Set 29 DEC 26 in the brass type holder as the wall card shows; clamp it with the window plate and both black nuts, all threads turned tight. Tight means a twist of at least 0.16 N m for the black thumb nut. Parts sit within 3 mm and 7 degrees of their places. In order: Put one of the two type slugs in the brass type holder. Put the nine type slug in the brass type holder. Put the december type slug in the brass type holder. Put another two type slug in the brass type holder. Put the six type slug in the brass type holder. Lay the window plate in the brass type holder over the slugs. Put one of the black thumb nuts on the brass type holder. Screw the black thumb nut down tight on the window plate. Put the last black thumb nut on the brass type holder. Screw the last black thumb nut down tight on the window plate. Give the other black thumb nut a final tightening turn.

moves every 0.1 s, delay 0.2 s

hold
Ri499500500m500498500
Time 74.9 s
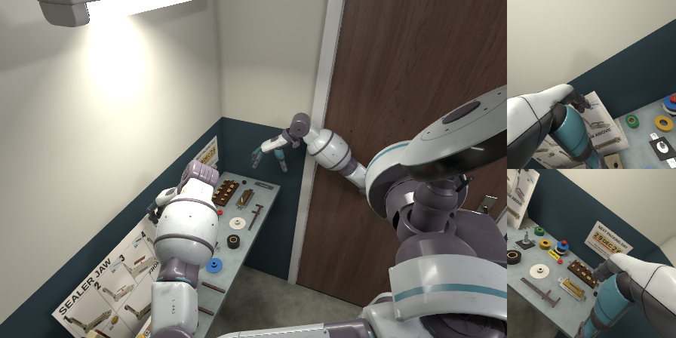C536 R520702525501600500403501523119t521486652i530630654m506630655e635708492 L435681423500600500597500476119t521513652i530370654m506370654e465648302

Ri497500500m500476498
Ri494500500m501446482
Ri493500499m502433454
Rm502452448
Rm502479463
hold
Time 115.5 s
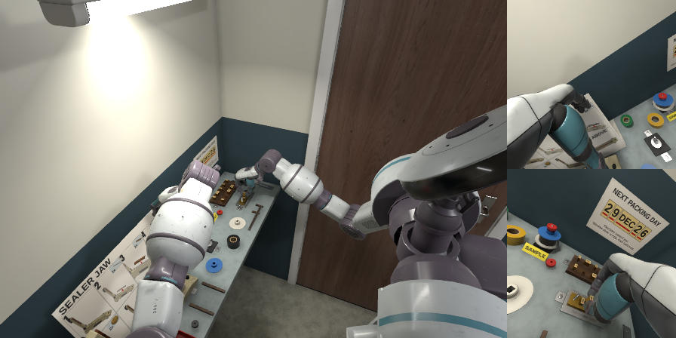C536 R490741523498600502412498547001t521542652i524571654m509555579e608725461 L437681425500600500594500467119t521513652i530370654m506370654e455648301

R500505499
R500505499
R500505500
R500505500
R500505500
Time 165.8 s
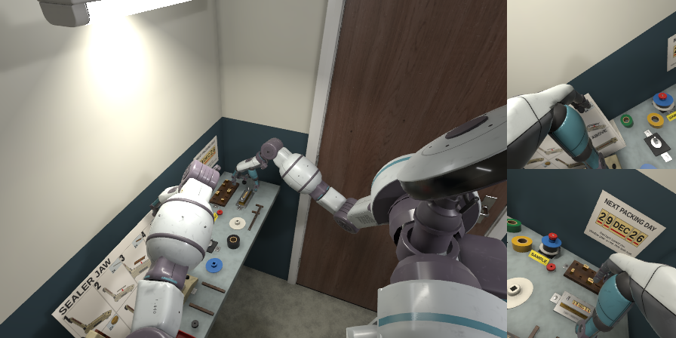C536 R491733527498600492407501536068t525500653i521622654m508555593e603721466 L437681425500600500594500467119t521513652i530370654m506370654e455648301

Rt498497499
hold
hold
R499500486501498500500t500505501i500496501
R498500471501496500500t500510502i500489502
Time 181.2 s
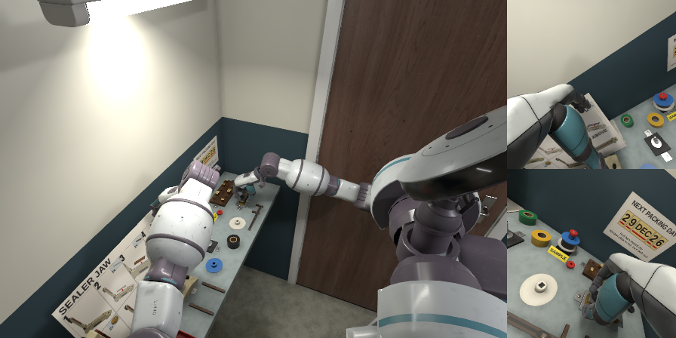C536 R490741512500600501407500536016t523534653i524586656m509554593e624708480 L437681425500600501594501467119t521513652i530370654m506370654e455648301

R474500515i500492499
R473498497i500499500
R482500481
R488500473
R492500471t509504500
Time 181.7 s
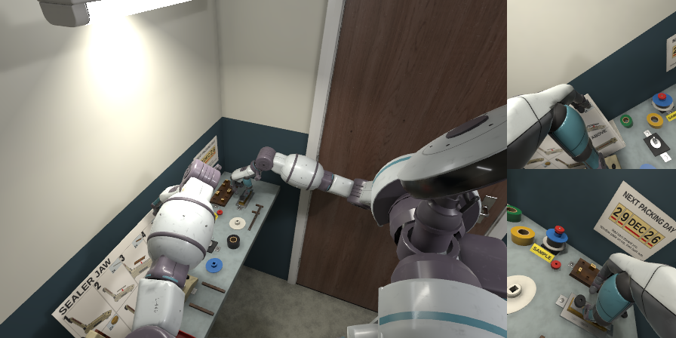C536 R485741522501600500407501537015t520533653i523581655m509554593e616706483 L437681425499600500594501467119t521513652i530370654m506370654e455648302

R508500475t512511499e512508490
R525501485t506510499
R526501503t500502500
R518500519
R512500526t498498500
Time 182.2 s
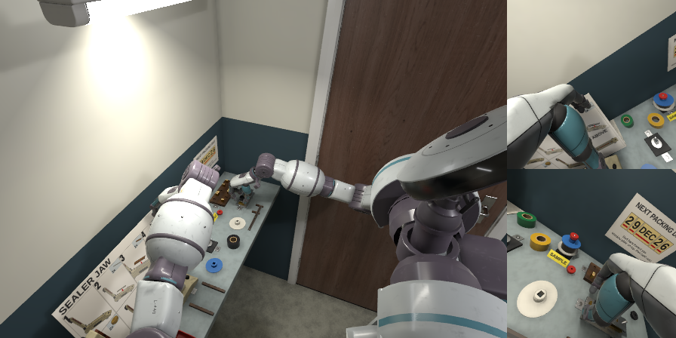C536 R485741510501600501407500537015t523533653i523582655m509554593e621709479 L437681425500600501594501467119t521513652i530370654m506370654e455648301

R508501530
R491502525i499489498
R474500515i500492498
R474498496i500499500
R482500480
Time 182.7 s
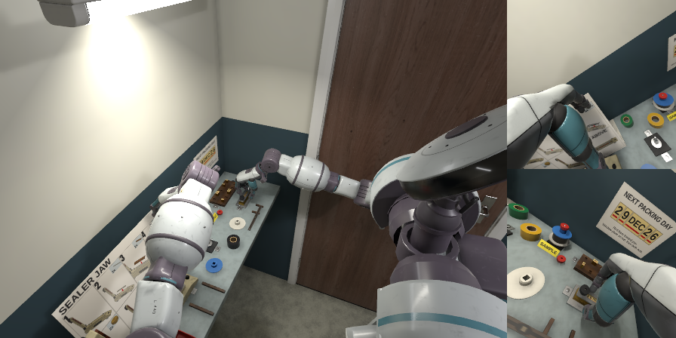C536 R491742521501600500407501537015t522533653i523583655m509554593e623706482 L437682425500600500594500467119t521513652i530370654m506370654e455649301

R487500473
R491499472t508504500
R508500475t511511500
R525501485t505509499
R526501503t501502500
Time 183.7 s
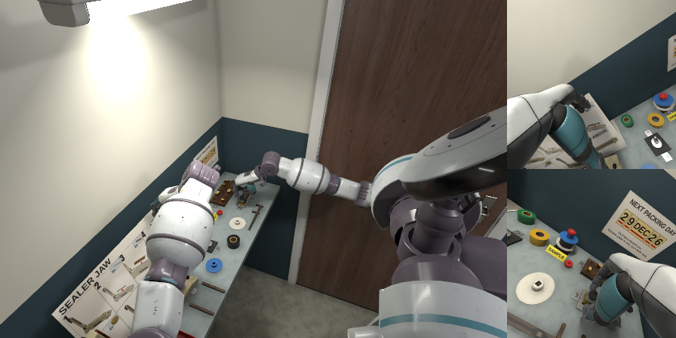C536 R491741515500600501407500536019t522534653i523592656m509554593e624706481 L437681424500600501594501467119t521513652i530370654m506370654e455648301

R473498496i500499500
R483500482i500501500
R493500485
Rt508504500
R498500496t512508500
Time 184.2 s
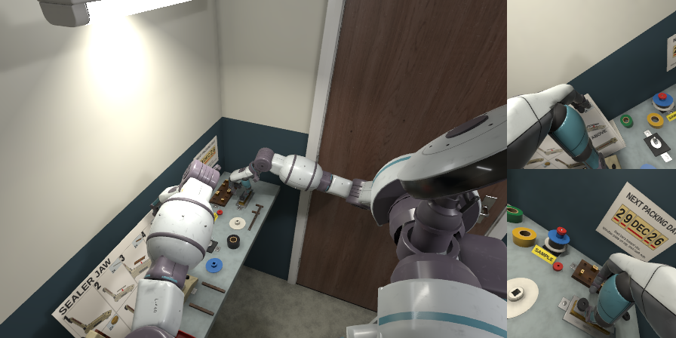C536 R484741520501600501407501537018t514530653i523582655m509554593e616706482 L437682425500600500594500467119t521513652i530370654m506370654e455648302

Rt513509499
Rt513511499
R492501489t513514498
R489501480t510516498
R503500478t506518497
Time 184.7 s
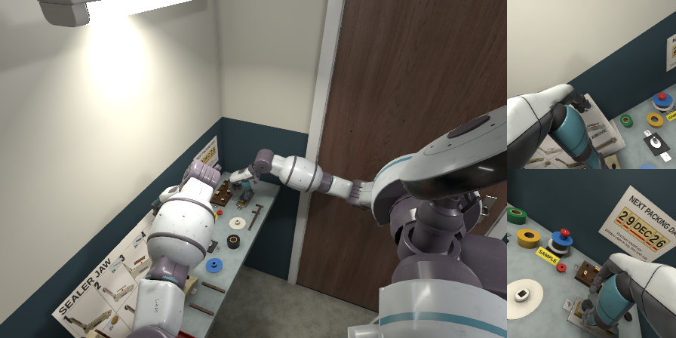C536 R484741518501600501407501536024t520524654i523582655m509554593e616706482 L437681425500600500594501467119t521513652i530370654m506370654e455648301

R524500482t498505499
R529501498t494496501
R520500515t493493501
R513500525e507494504
R511501530
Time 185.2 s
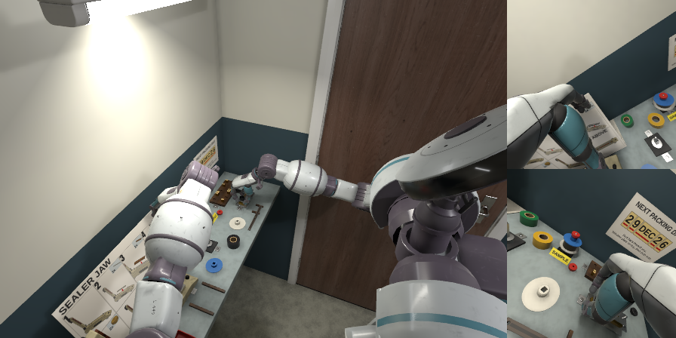C536 R489741510501600501407500537009t526539652i523582655m509554593e623708480 L437682425500600501594500467119t521513652i530370654m506370654e455648301

R497502528i499490499
R478501520i500489499
R473498503i500497500
R480499484i500501500
R486501474
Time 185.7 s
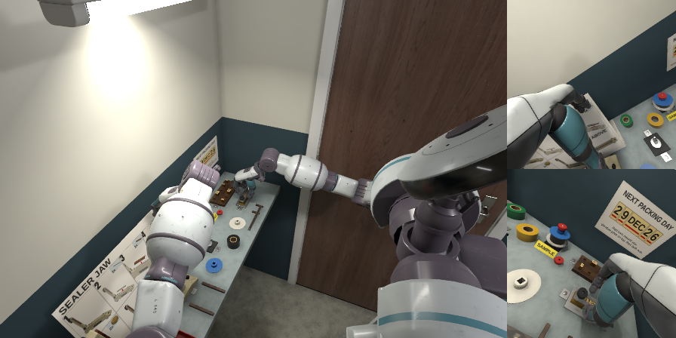C536 R490742522501600500407501537015t522534653i523583655m509554593e620705483 L437682425500600500594500467119t521513652i530370654m506370654e455648301

R488500471t506502501
R503500473t512509501
R522500480t509513499
R528501498t502504499
R520500515t499500500
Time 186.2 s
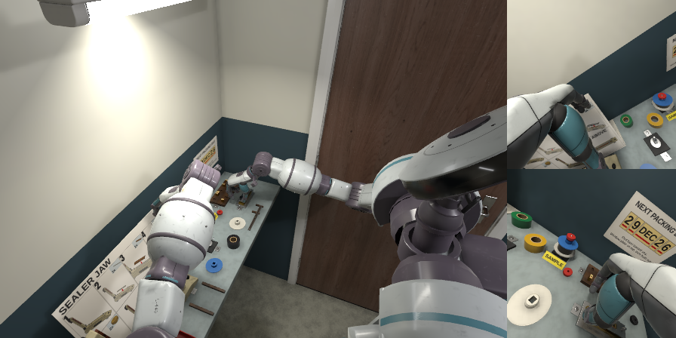C536 R483741512501600501407501537018t521530654i523583655m509554593e616708480 L437681425499600500594501467119t521513652i530370654m506370654e455648301

R513500525
R511501529t498498500
R497502527i499490499
R478501519i500490498
R473499503i500497499
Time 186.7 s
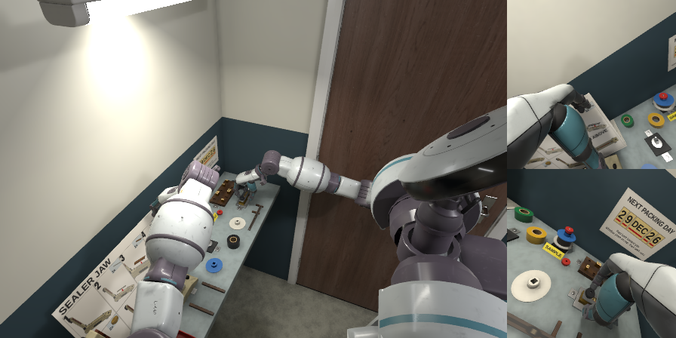C536 R492741518501600501407500536018t522533653i523590656m509554593e625705482 L436682424500600501594500467119t521513652i530370654m506370654e455648301

R480499485i500501500
R487500474
R489500471t506503500
R503500474t512510500
R521500480t509513499
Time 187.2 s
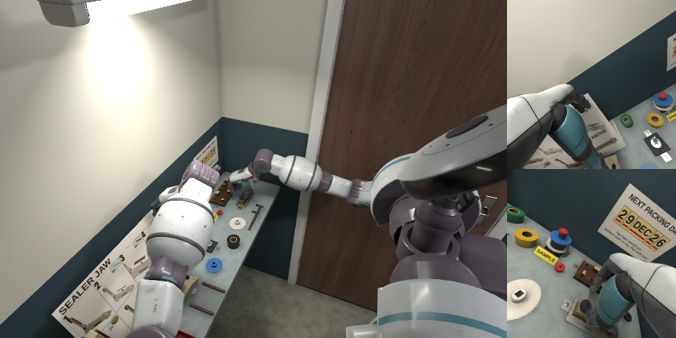C536 R483741518502600501407501537023t512525653i523582655m509554593e616706482 L437682425500600500594500467119t521513652i530370654m506370654e455648302

R527501497t502504500
R520501515t499500500
R513500526t497498500
R511501529
R497502526i499490498
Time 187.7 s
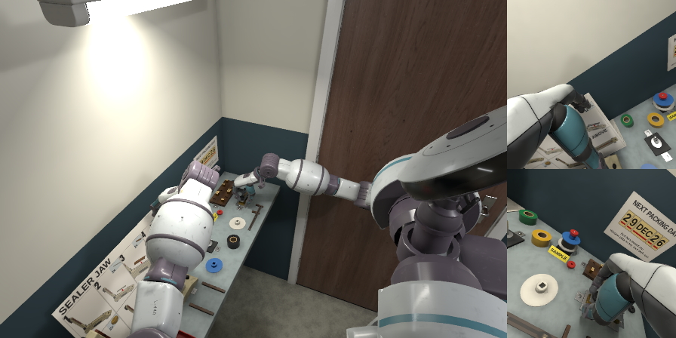C536 R490741511501600501407500537013t524535653i523583655m509554593e624706481 L437682425500600501594500467119t521513652i530370654m506370654e455648301

R478500519i500490498
R473498502i500498499
R481500484i500501500
R487501474
R488500472t507502501i500501501
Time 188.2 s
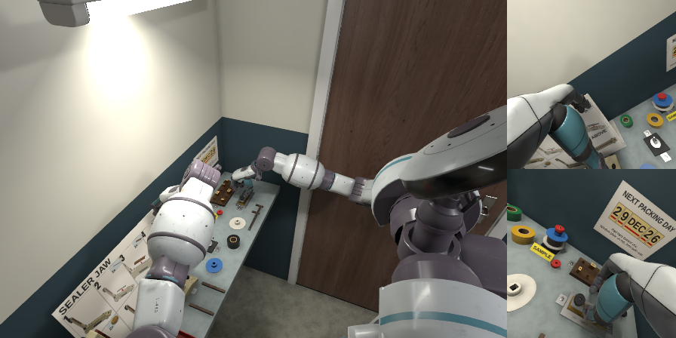C536 R487741523501600500407501537014t521533653i523581654m509554593e618704484 L437681425499600500594501467119t521513652i530370654m506370654e455648301

R502501474t512509500
R522500480t509512499e526505493
R527501497t502504499
R520501515t499500500
R513498526
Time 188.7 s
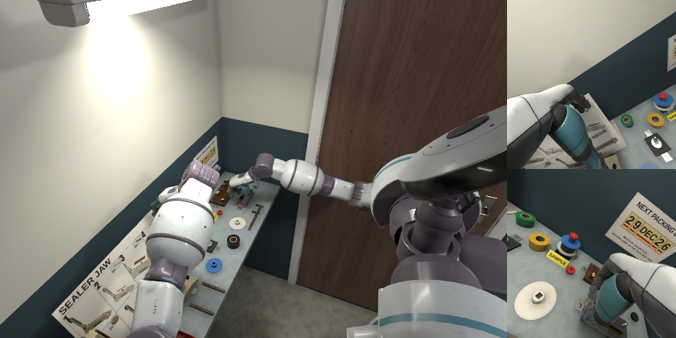C536 R486741510501600501407501537015t523533653i523583655m509554593e620708480 L436682425500600501594500467119t521513652i530370654m506370654e455648301

R512501528t498499500
R501502516i499490498
R486501497i500490498
R483499490i500496499
R490499493
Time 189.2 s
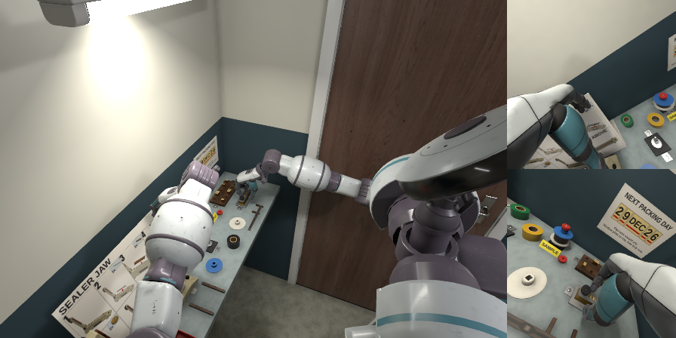C536 R492742519501600501407501537016t522534653i523587656m509554593e625705482 L436682425500600501594500467119t521513652i530370654m506370654e454649301

hold
Ri500501500
Ri500502500
R500501500
hold
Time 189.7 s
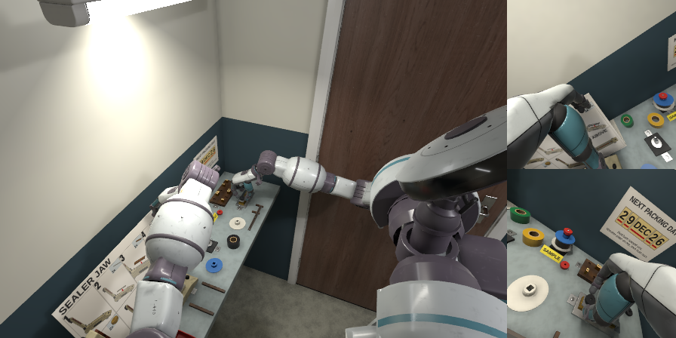C536 R487741516501600501407501537014t522534653i523581654m509554593e621706482 L437681425500600501594500467119t521513652i530370654m506370654e455649301

hold
hold
hold
R500500500
hold
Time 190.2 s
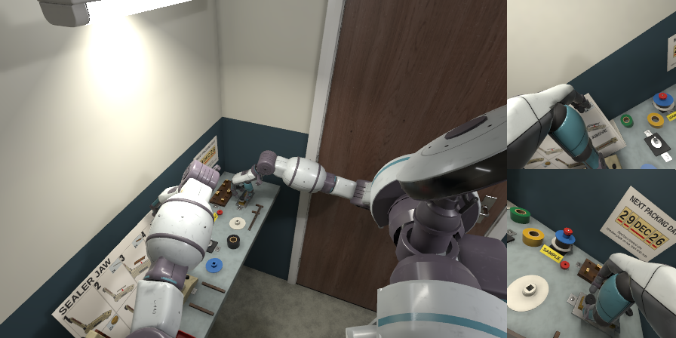C536 R487742516501600501407501537014t522534653i523583654m509554593e620706482 L437681425500600500594500467119t521513652i530370654m506370654e455649301

hold
R500488503t500498500i500502500
R500478510500501500500t500497500i499503500
R501480525500506500500t500497500
R502491540500511500500
R503498550500513500500
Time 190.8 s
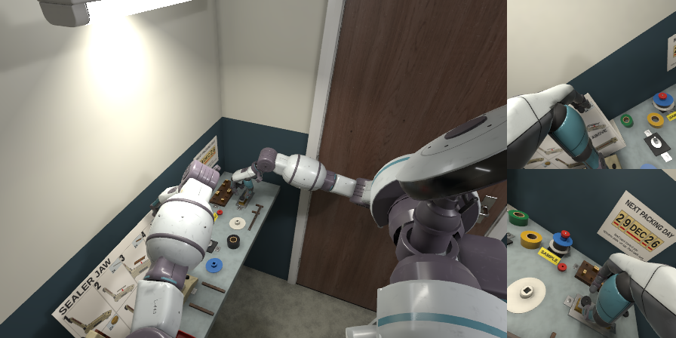C536 R487737518501600501407500537017t521532653i523584654m509554593e620704484 L437681425500600500594501467119t521513652i530370654m506370654e455648301

R502499554500513500500
R503500556500514500500
R503501554501514500500
R502509542501511500500
R501517528501507501500
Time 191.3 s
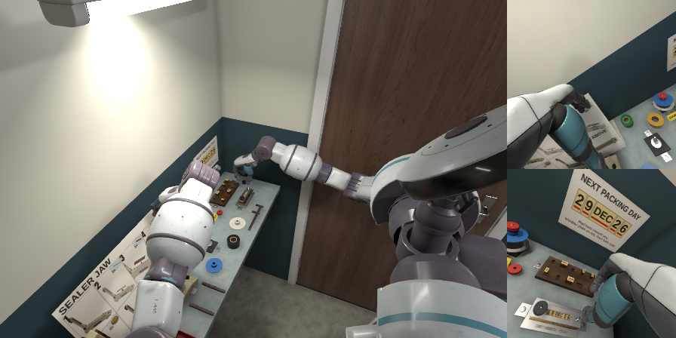C536 R488735544501600499418501557019t521530653i522586654m509554593e613701487 L437681425500600500594501467119t521513652i530370654m506370654e455649301

R501522514
R500520505502501500500
R499513500
R500506499
R500502499
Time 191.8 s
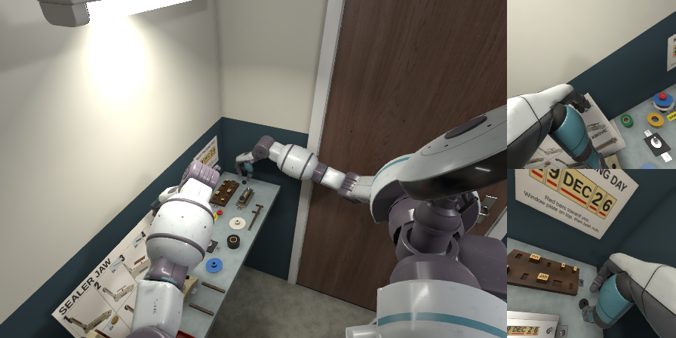C536 R489742557501600499425501566019t521530653i522586654m509554593e608702487 L437682425500600500594500467119t521513652i530370654m506370654e455649301

hold
hold
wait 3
R501500501
hold
hold
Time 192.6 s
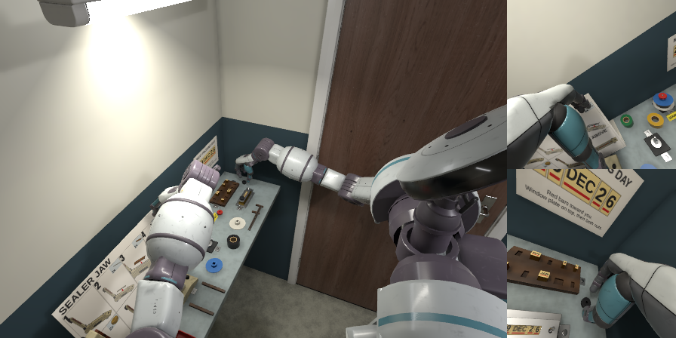C536 R489744557501600501425500566019t521530653i522586654m509554593e608702486 L437681425500600500594500467119t521513652i530370654m506370654e455649301

hold
R500506501
R501511501
R501513501
R500511501
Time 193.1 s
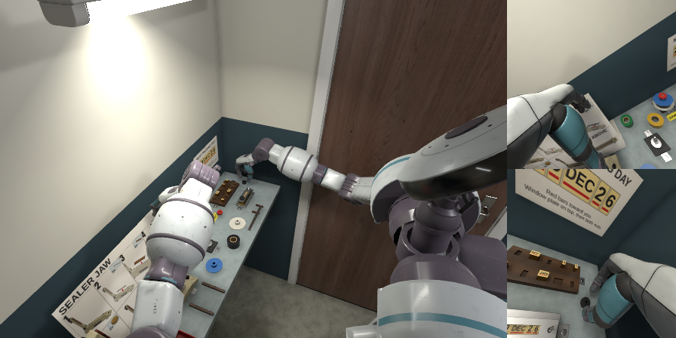C536 R489745557501600501425500566019t521530653i522586654m509554593e608703486 L437681425500600501594501467119t521513652i530370654m506370654e455648301

R500508500
R500505500
hold
hold
hold
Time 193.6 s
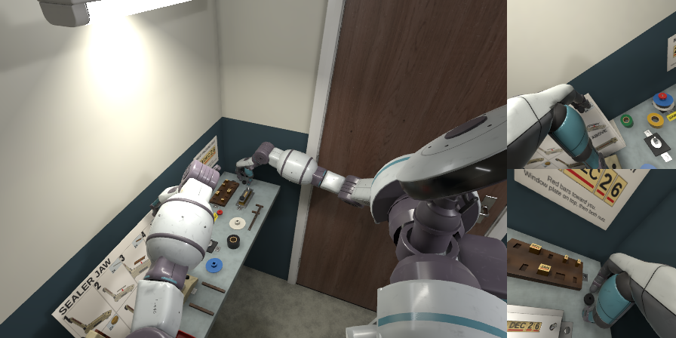C536 R489750558501600501425500566019t521530653i522586654m509554593e608704485 L437681425500600500594500467119t521513652i530370654m506370654e455649301

Rt500504500i500498500
Rt500505500i500496500
Rt500505500
Rt500504500i501496500
Rt500504500i501496500
hold
Rt500504500i500497500
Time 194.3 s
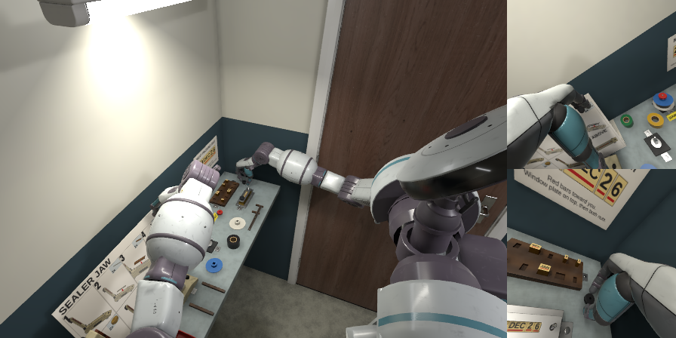C536 R489750558501600501425500566012t522536653i523582654m509554593e608704485 L437681425500600500594500467119t521513652i530370654m506370654e455649301

Rt500501500i500499500
Rt500504499i500496499m500500498
Rt501507498i501493498m500499496
R500496500
R500487500t500508498i501492498m500500496
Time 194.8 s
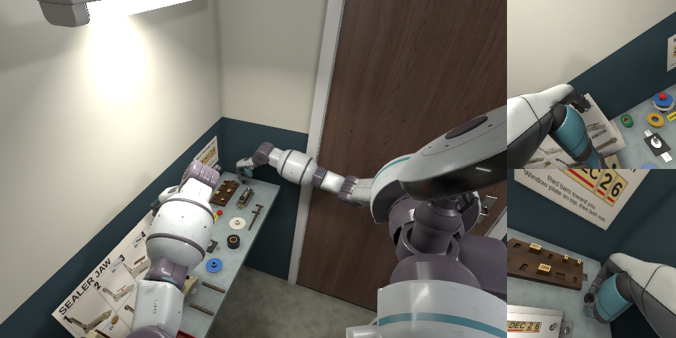C536 R489750558501600501425500566008t522538653i523579655m509554592e608704485 L437681425500600500594500467119t521513652i530370654m506370654e455649301

R500480500m500500496
R500478500i501492498m500500496
R501478498499500500500t501508498m500500496
R501476496i501492498m500500496
R503479487500498500500m500500496
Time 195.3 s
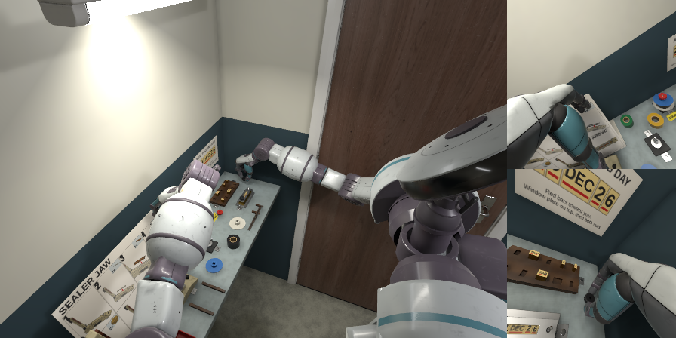C536 R489744558501600501425500566007t521539653i523578654m509554586e609702487 L437681425500600501594501467119t521513652i530370654m506370654e455648301

R506485473500492500500
R510493461500488499500t502508498m500501497
R511497457500488499500
R510502463499490500500
R506508476499493500500
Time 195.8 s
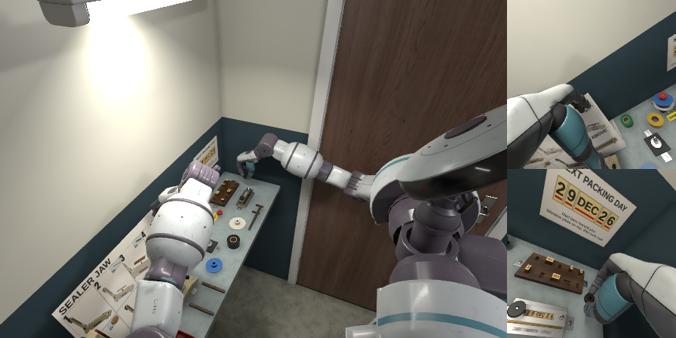C536 R491734549501600501420500561007t521539653i523578654m509554581e616700488 L437682425500600500594500467119t521513652i530370654m506370654e455649301

R502510488499496500500
R500507496
R500503500
hold
hold
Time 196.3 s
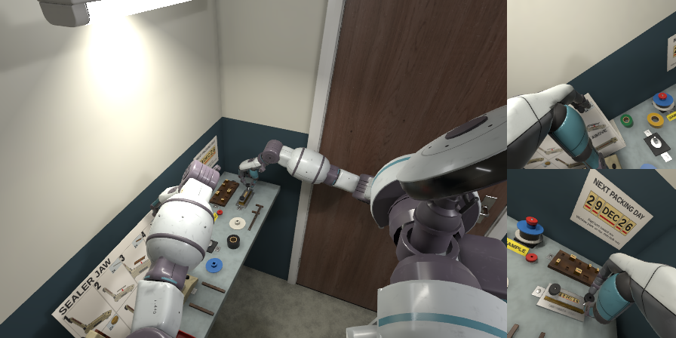C536 R495737535501600501413500549007t521539653i523578654m509555579e623702485 L437681425500600500594500467119t521513652i530370654m506370654e455649301

hold
hold
R500501500500500499500
R502502500501500498500
R502502500502500498500
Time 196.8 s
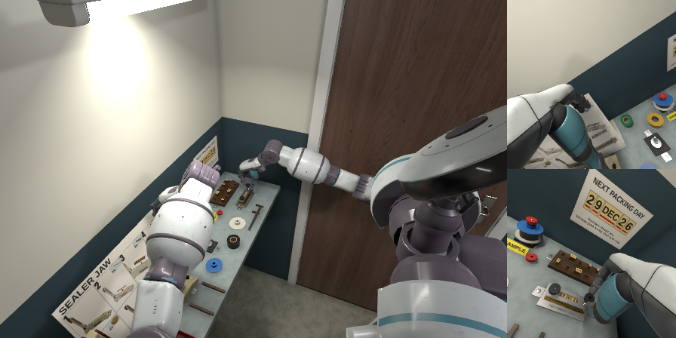C536 R495737536501600501413500549007t521539653i523578654m509555579e623702485 L437681425500600500594501467119t521513652i530370654m506370654e455649301

R501504500
R500505500
R500506500
R500506500
R500505500
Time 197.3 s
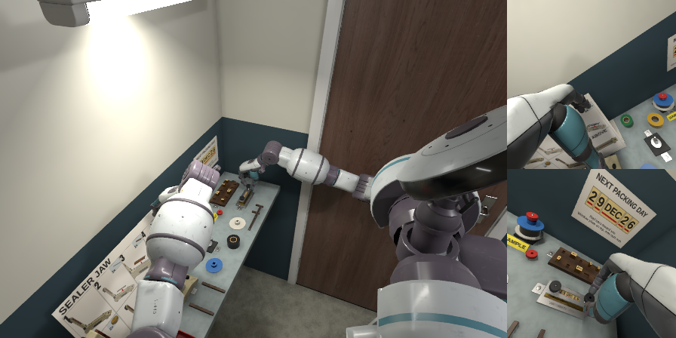C536 R495739536503600502413501549007t521539653i523578654m509555579e623702485 L437681425500600500594501467119t521513652i530370654m506370654e455649301

R500503500
hold
hold
Rt501506499i501493499m500501500
Rt500502500i500498500m500501500
Rt500499500i500501500m500499500
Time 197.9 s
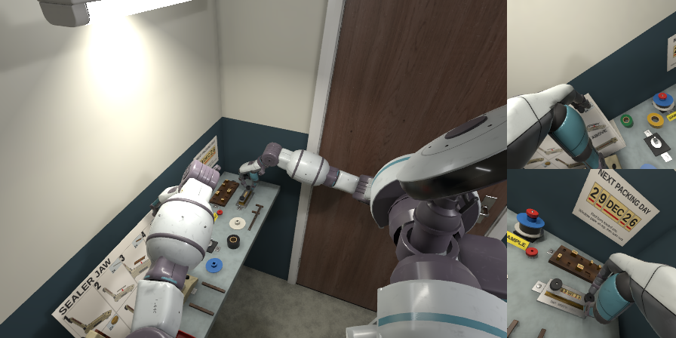C536 R495741536503600502413501549008t521539653i523579655m509556579e623702485 L437681425500600500594500467119t521513652i530370654m506370654e455649301

Rm500499500
R500501500t500499500
Rt500499500i500501500
Rt501497500i500502500
hold
Rt500498500m500500502
Rt500498500m500499507
R500500498m500498509
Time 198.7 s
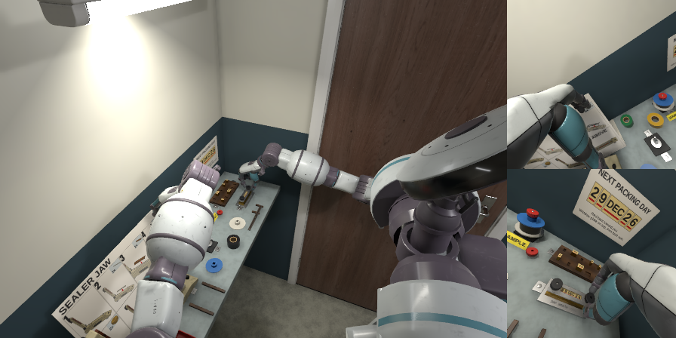C536 R495741536503600502413501549012t522536653i523582655m509555579e623703485 L437681425500600500594500467119t521513652i530370654m506370654e455649301

R501500485499500501500m500499509
R503500475498500502500t500499500m499501506
R507500489m499501504
R512500511
R514499524m500500502
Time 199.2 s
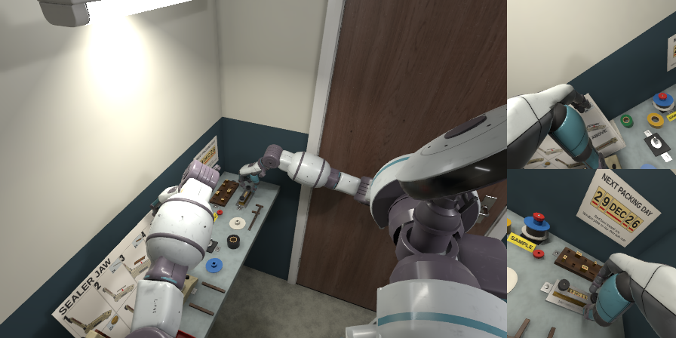C536 R496741530501600501413501549014t522534653i523583655m509553590e625704483 L437682425500600500594500467119t521513652i530370654m506370654e455649301

R514501529500501500500
R499502528i499490498
R479500521i500490498
R473498503i500498500
R479500484i500501500
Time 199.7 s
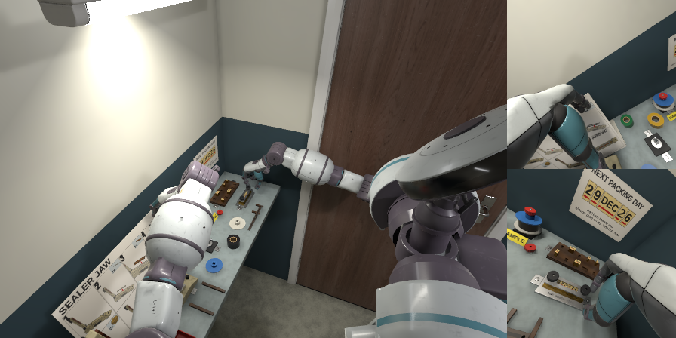C536 R500741538501600500413501549016t521534653i523586655m508554592e627701485 L436682425500600501594500467119t521513652i530370654m506370654e454649301

R484501475
R487500473t508504500
R504500474t512511500
R522500481t506509499
R527502498t501502500
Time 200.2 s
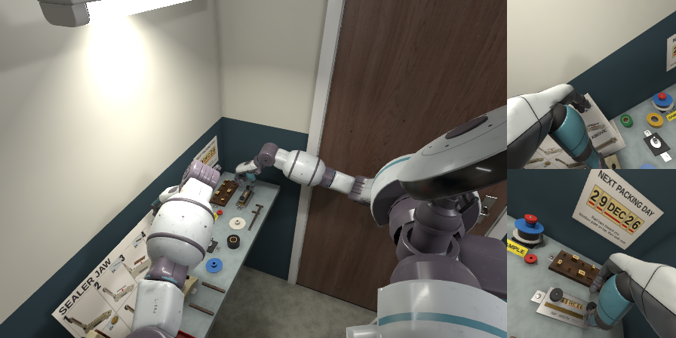C536 R490741534501600500413501549021t518527654i523582654m508554593e618704484 L437681425500600500594501467119t521514652i530370654m506370654e455649301

R521500515t498499500
R516500524
R514501528
R497502526i499489499
R478500520i500491499
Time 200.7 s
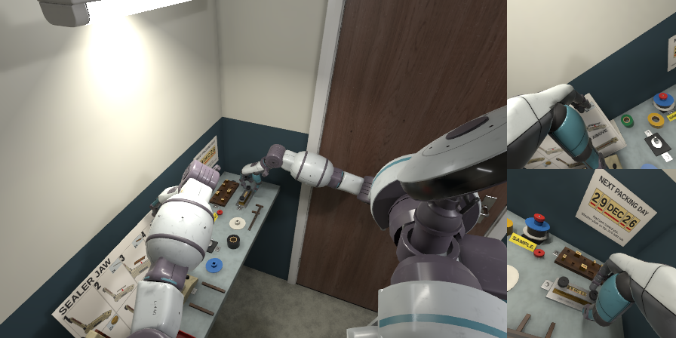C536 R498740533500600501413500549019t522534653i524592656m508554593e628702484 L437681424500600501594501467119t521514652i530370654m506370654e455648301

R474499502i500498500
R480500484i500501500
R484500476
R487500474t508504500
R503500474t511511499
